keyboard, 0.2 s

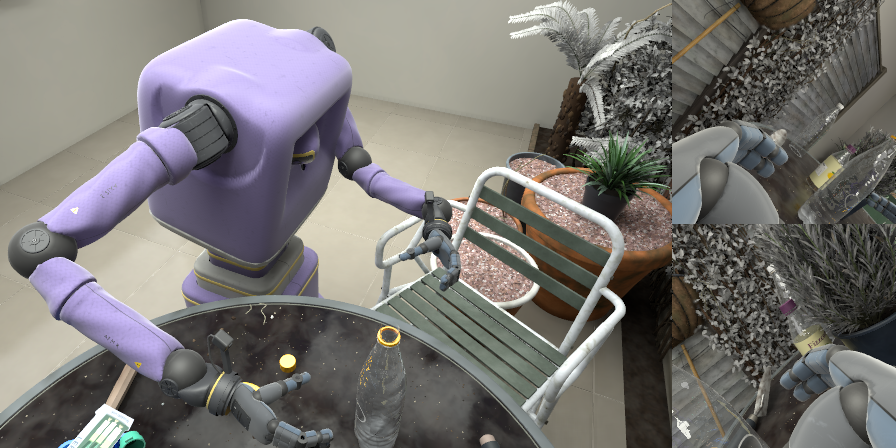R -26 654 375, 92 23 30, 31 1 -95, 83, tips 17 -11 104, 26 92 107, 7 92 107. L 189 669 686, -71 7 -70, -70 0 71, 83, tips 17 11 104, 26 -92 107, 7 -92 107. Camera 1515, 1 63 78, 100 -2 0

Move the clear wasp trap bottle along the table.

R> d22 f5 w3
